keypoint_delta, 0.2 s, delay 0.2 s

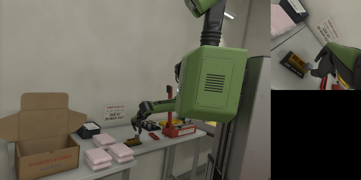R 58 404 1086, 24 93 26, -59 -7 80, 16, tips 14 25 124, 15 69 126, 6 44 71, -10 40 65. Base. Camera 491, 1 13 99, 99 -11 0

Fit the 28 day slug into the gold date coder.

R502484491494501503501500497t500501500i500499499m500500503r500500501 B500500500
